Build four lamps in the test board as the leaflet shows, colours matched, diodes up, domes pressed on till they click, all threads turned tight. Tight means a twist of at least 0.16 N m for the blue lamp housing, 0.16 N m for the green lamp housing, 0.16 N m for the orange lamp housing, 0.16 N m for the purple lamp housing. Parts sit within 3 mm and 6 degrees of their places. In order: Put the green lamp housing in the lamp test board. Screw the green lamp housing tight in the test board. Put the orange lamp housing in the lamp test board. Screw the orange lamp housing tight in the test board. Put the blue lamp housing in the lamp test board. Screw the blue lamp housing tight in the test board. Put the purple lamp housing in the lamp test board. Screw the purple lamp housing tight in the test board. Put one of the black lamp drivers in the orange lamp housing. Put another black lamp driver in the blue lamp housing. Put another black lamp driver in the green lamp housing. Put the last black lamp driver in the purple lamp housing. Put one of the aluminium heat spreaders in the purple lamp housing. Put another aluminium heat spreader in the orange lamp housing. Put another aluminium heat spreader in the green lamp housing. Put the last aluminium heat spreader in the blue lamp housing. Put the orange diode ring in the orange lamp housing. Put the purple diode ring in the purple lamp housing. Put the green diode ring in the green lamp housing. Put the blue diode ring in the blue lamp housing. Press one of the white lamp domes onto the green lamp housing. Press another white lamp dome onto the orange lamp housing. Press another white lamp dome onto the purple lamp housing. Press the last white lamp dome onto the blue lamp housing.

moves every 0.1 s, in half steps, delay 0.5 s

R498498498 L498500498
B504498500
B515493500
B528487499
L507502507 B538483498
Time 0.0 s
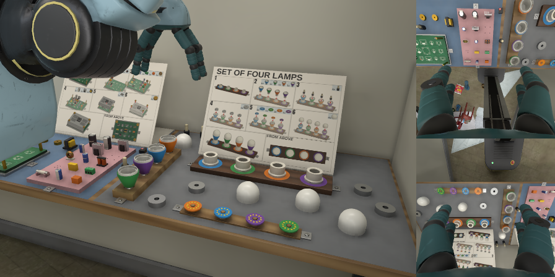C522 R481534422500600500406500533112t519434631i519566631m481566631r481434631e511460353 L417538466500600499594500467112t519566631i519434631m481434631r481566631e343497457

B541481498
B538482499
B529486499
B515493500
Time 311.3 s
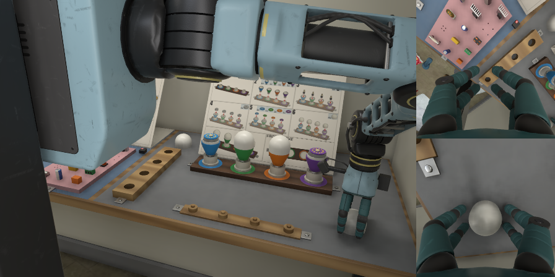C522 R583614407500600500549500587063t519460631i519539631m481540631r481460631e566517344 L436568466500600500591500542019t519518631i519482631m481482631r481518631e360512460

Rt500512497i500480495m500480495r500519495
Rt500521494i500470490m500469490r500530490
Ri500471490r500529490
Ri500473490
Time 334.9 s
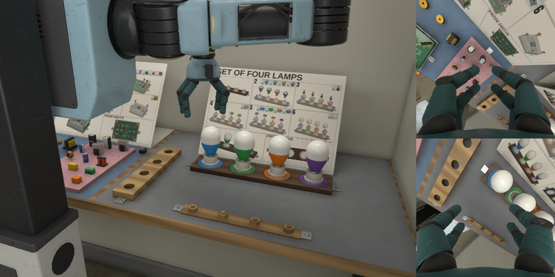C522 R498567463500600500594500534080t519452631i519548631m481548631r481452631e551508408 L420568511500600500591500542019t519518631i519482631m481482631r481518631e344512504

hold
hold
hold
hold
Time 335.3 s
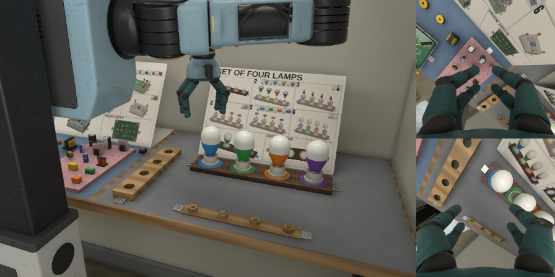C522 R498567463500600500594500534080t519452631i519548631m481548631r481452631e551508408 L420568511500600500591500542019t519518631i519482631m481482631r481518631e344512504

hold
hold
hold
hold
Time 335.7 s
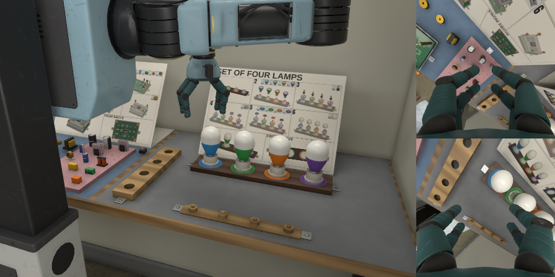C522 R498567463500600500594500534080t519452631i519548631m481548631r481452631e551508408 L420568511500600500591500542019t519518631i519482631m481482631r481518631e344512504

done
